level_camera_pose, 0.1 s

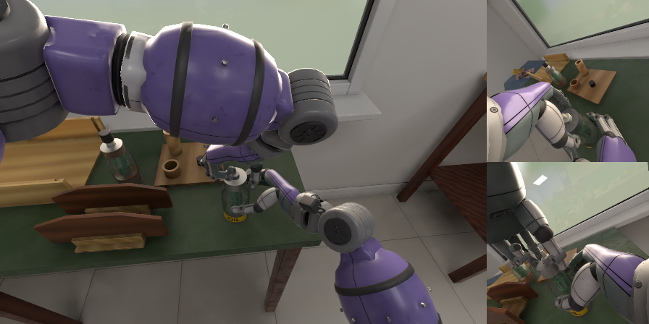R -13 413 294, -89 45 4, 4 -1 100, 53, tips 15 12 124, 20 80 126, 4 81 125, -12 78 121. L -17 354 292, 1 100 0, 92 -1 -38, 55, tips 15 -11 124, 23 -82 125, 6 -82 125, -10 -40 66. Base. Camera 486, 0 73 69, 100 0 0
R497603323411545504504499600053t500500500i500500500m500500500r500500500 L496588323501600500592499462055t500500500i500500500m500500500r500500500 B500500500

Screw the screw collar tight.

R497604323411545503504500600038t502542488i499476495m500487497r501494499 L496589323500600500592499462054t500497500i500502500m500502500
